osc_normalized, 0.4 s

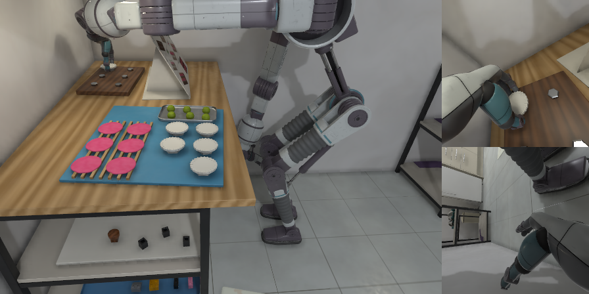R 6 -358 232, -80 -60 1, -47 62 -62, 119, tips 21 -14 152, 30 130 154, 6 130 155. L 911 -117 872, 0 0 -100, -26 97 0, 65, tips 22 -15 153, 34 -100 155, 9 -101 155. Base. Camera 333 1229 1306, 2 -84 -54, -100 -5 3

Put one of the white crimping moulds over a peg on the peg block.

[0.000, 0.000, 0.000, 0.000, 0.000, 0.000, -1.00, 0.000, 0.000, 0.000, 0.000, 0.000, 0.000, 0.000, 0.000, 0.000, -0.004, 0.005, 0.086, 0.000, 0.000, 0.000, -0.15, 0.000, 0.023, 0.000, 0.002, -0.021, -0.001, 0.000, -0.021, 0.000, 0.000, 0.000, 0.000]
